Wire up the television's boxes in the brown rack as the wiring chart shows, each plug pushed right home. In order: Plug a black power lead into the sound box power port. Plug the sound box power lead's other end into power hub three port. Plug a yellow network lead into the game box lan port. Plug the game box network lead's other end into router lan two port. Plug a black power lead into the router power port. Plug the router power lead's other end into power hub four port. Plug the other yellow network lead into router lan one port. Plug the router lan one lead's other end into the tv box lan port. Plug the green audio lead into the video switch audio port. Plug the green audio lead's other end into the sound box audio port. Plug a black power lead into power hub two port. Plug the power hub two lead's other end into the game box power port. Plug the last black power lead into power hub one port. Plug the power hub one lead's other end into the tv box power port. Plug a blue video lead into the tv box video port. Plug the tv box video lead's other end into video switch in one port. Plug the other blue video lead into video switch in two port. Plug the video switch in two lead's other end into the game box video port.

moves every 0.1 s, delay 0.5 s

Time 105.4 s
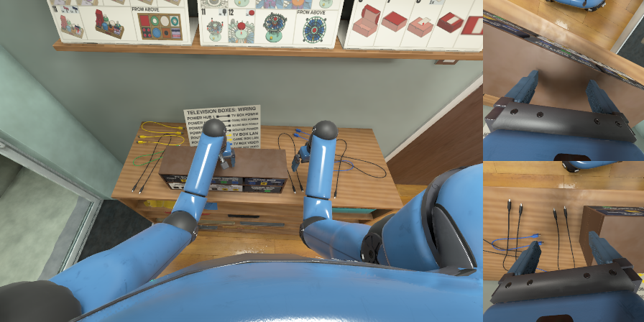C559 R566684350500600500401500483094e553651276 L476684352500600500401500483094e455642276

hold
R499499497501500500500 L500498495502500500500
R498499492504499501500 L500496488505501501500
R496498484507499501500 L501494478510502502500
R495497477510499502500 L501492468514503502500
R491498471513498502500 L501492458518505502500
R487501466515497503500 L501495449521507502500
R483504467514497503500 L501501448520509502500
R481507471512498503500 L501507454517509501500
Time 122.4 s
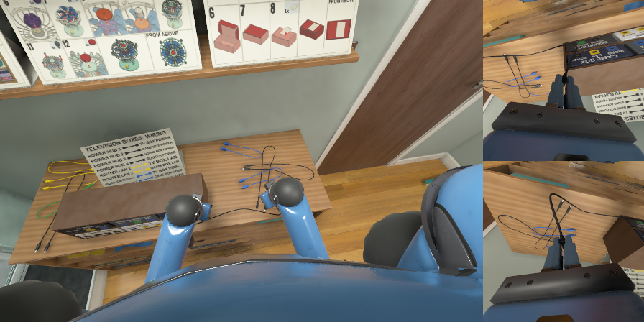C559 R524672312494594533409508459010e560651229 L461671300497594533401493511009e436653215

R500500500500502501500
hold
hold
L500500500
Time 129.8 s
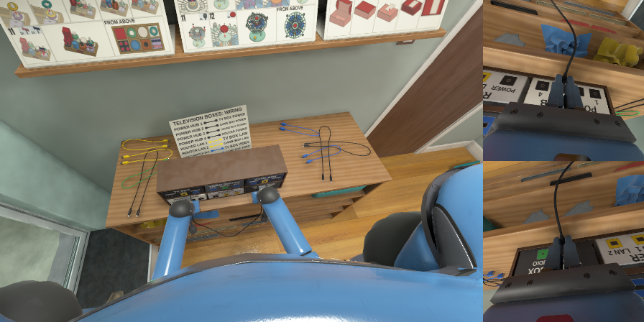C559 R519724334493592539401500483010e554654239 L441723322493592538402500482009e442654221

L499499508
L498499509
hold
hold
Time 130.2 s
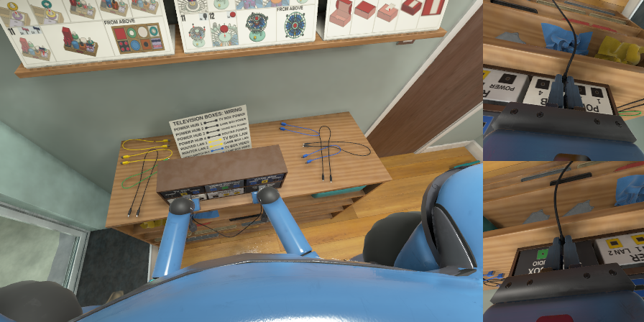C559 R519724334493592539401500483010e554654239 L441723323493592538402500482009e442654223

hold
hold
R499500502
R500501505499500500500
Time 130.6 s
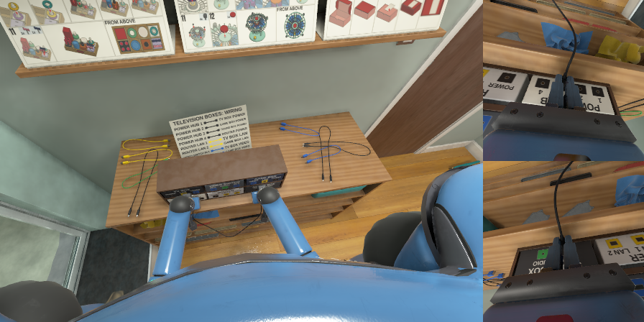C559 R519724334493592539401500483010e554654240 L440723325493593537402500483009e443654225

R500501506
R499501506
R499500505
R499499505
R498500506
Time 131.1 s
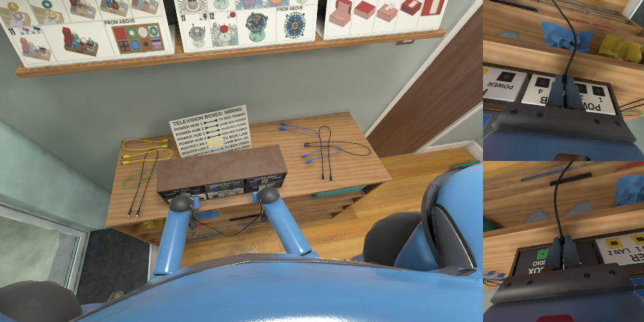C559 R519724335493592539401500483010e553654240 L440723325493593537402500483009e443654225

R498500507
R498500508
R498500509
R498500509
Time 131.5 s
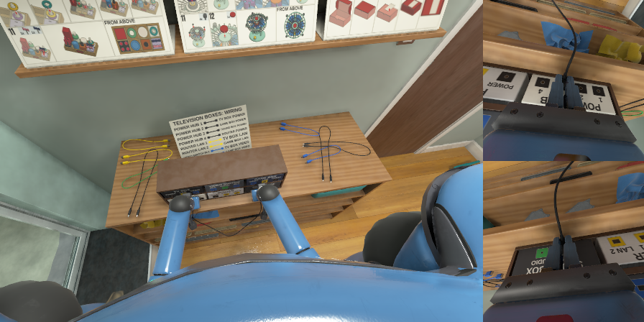C559 R519724336493592538401500483010e552654242 L440723325493593537402500483009e443654225

hold
hold
hold
hold
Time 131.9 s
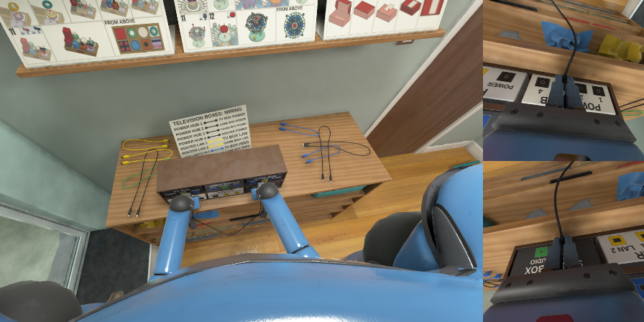C559 R519724338494593537401500483010e552654244 L440723325493592537402500483009e442654225

hold
R499499503501500500515 L500499502502500500514
R500498501501500500512 L500499500502500500513
R500498500
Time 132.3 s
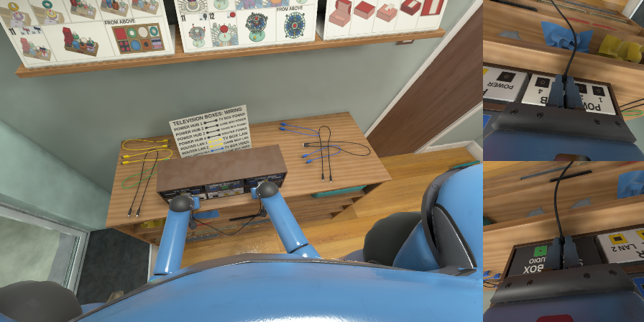C559 R519724339494593537401500483010e551654245 L440723325493592537402500483009e442654225

L500500499
R500498500 L500500498
R500497499 L500498497
R500488495 L501489495
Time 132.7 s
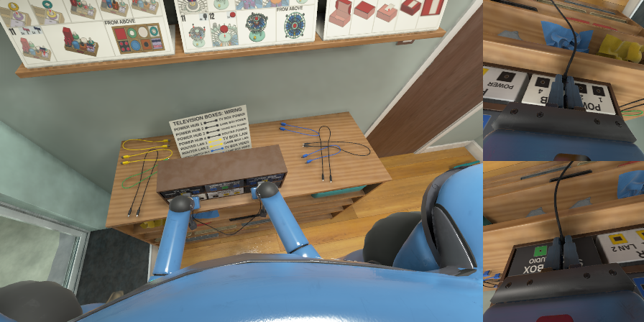C559 R519724338494593537401500483010e552654244 L440723324493592538402500483009e443654223

R501478489501499500500 L502479491
R501470484500496499500 L504466487499501500500
R500464482499493498500 L506455487499501500503
R499460481498489496500 L507447487500502500500
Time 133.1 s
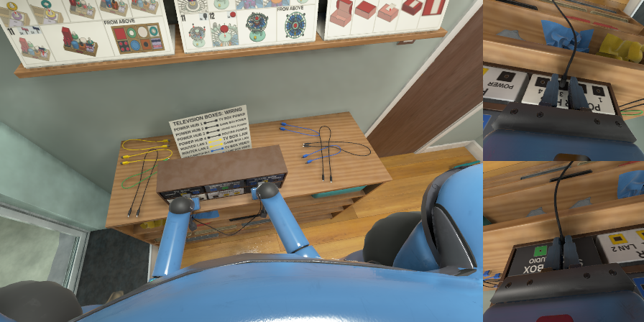C559 R519724338494593537401500483010e552654243 L440723324493592539402500483022e443654222

R498459481498486495500 L507443488500503500500
R498457480498482494500 L508443490499504500500
R498457478498478492500 L509446495498505500496
R499463478498474491500 L511460511498506500500
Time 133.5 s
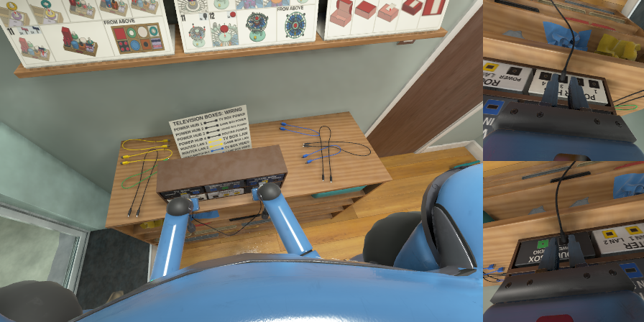C559 R519713333493592538402501479022e555653237 L442711320493592539401500483022e442653216

R501469480499472490500 L512477528497507500500
R502477484499472490500 L512490544496508500500
R502483488500472490500 L512497555496508500500
R502488491501474491500 L511500559497508500500
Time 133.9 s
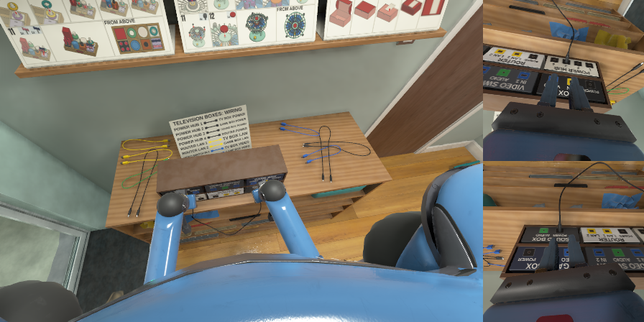C559 R518694324492594534410508457022e557652233 L445687315495592539401500488025e441653216

R501491493501476492500 L510500557497507500500
R501494494500479493500 L509498550497505500500
R501495495500483494500 L507496542498505500500
R501496495501487495500 L505495532499504500500
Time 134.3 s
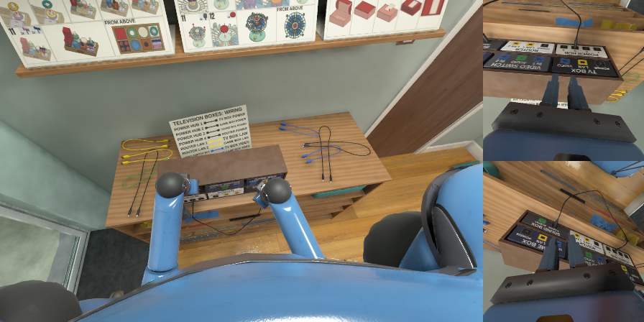C559 R519682316493595530437519424022e559652232 L450678329499594535400499499021e444654239

R500497497501490496500 L504495524499503500500
R500498498 L502497513
L501499504
R500500500500500500500
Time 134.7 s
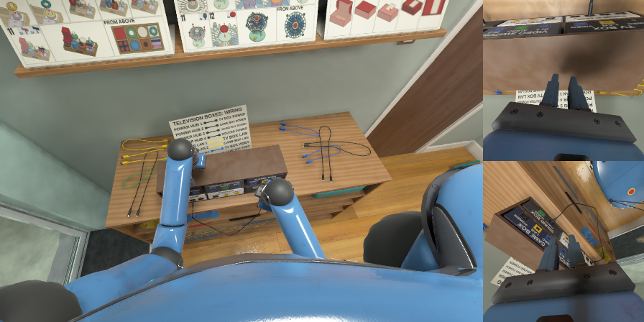C559 R519678313494596528469525408022e560652231 L454678352502595530400499509021e446649262

hold
hold
B504506507
B509517519
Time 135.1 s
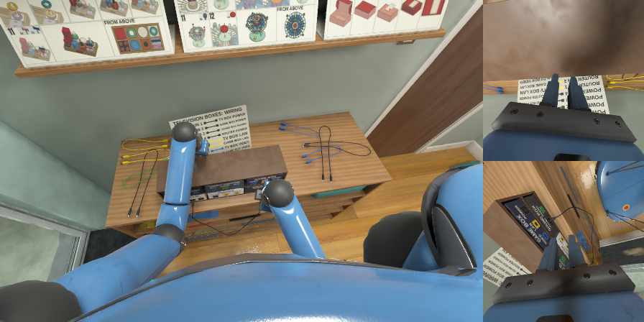C559 R519677312495596529482527406022e560652231 L456676361503596528401500513021e446646269

B515529532
B520539543
B525548552
B527553557
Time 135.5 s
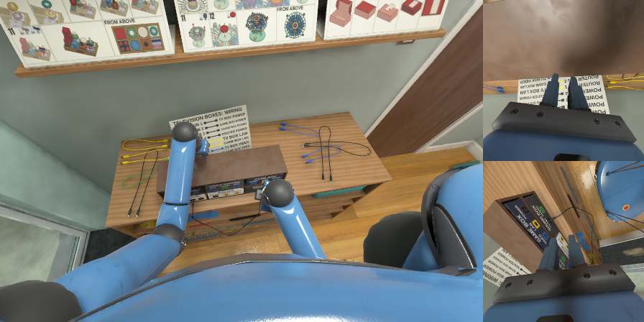C559 R519677312495596529482527406022e559652232 L456676361503596529401499513021e445646269

R498499499 B527554560
B525553558
B523548553
B520541546
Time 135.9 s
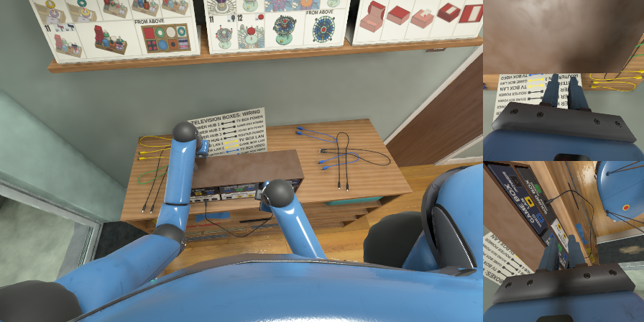C559 R519677312494596529482527406022e555652234 L455676361503596529401499513021e441646269

B516531536
B511520523
hold
hold
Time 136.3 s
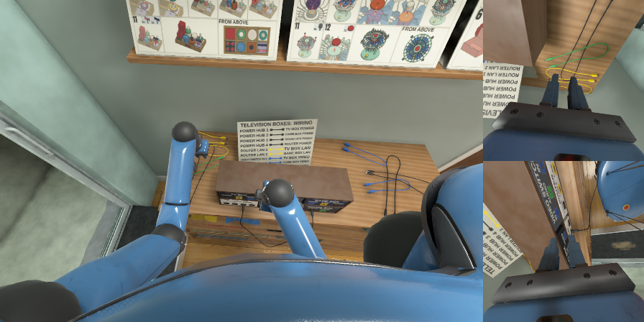C559 R520677311495596528482527406022e558652233 L456677361503596528401500513021e444646268

hold
hold
hold
hold
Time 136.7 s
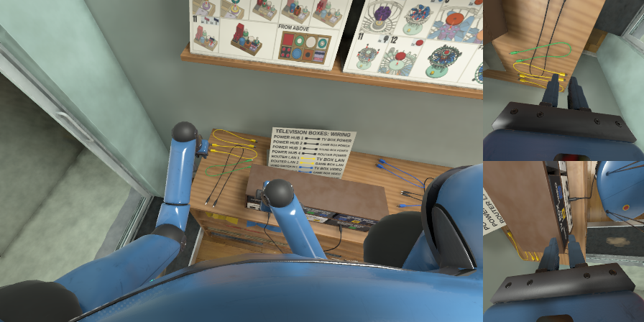C559 R520677311496596529482527406022e563652231 L457677361504596528401500513021e449646268

hold
hold
hold
hold
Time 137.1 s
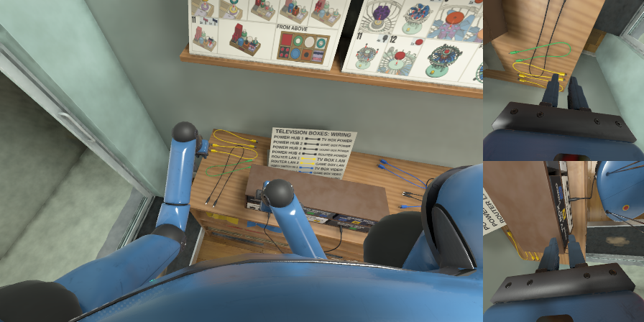C559 R519677312494596529482527406022e558652232 L455676361503596529401499513021e445646270

hold
B500500492
B500500478
B500499462
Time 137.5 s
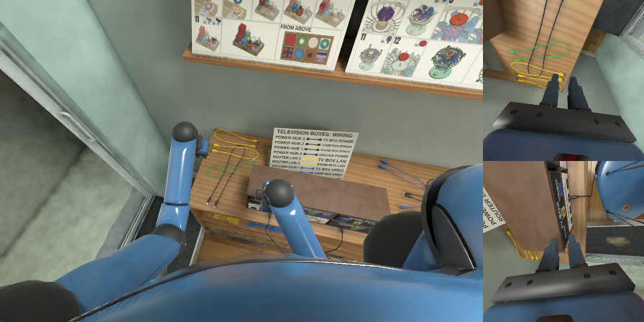C559 R520677311495596529482527406022e561652231 L456677361503596528401500513021e447646269

B499498449
B498497440
B498497434
B499497431
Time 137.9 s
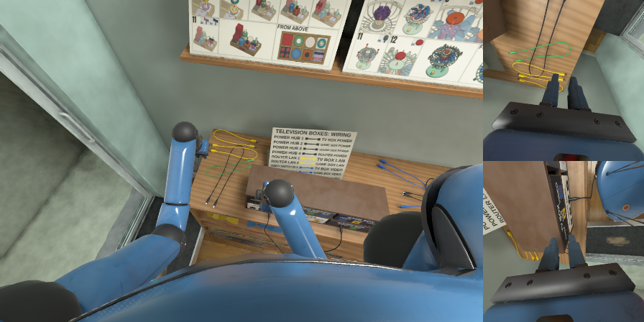C559 R519677312495596529482527406022e560652231 L456676361503596529401500513021e447646270

B499497432
B499497438
B499498448
B499499460
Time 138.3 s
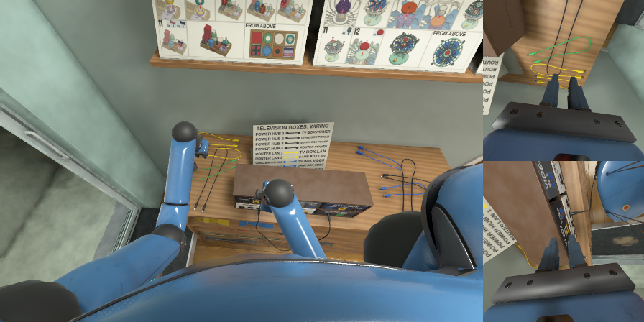C559 R519677311495596529482527406022e561652229 L456676361503596528401500513021e448646270

B500499474
hold
hold
R498499501500501500500 L498500501500500500494 B500500500
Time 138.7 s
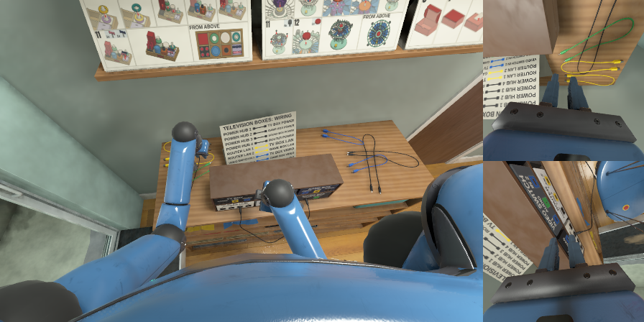C559 R519677312495596529482527406022e560652230 L456676361503596528401499513021e447646270

R493495506501504503500 L497500504501501499500
R486491513502508507500 L496500508503502499500
R479485520503511511500 L494500513505503498505
R474481525503514514500 L491500516506503498500
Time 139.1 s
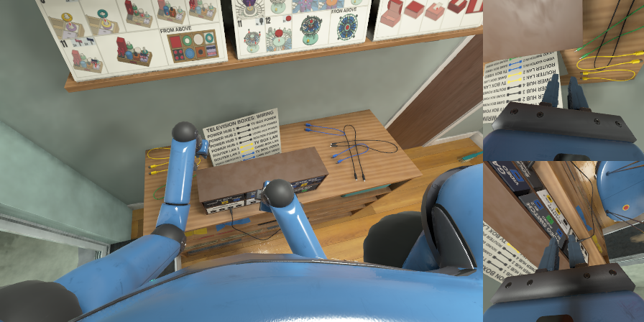C559 R519677312495596529482527406022e560652231 L455676361503596528401499513021e446646269

R470475528502517517500 L488500519507503498500
R467471530502518519500 L486499520508504498500
R466467530502518520500 L485498520508504498500
R467465529501518521500 L484498520508503498500
